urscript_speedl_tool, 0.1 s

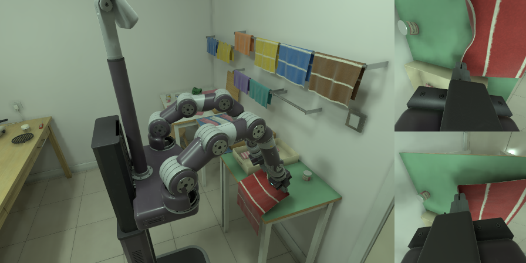R 377 845 840, 37 91 20, -80 42 -43, 2. L 324 849 1003, 40 91 4, -91 40 -11, 2. Base. Camera 927, -3 50 86, 100 6 0

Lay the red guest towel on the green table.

speedl(in_tool([0.023, -0.085, 0.112, -0.16, 0.00, 0.04]), a=5) # right
rq_move(247) # right
speedl(in_tool([-0.020, -0.084, 0.113, -0.18, -0.02, -0.04]), a=5) # left
rq_move(246) # left
set_base([0.000, 0.000, 0.00])
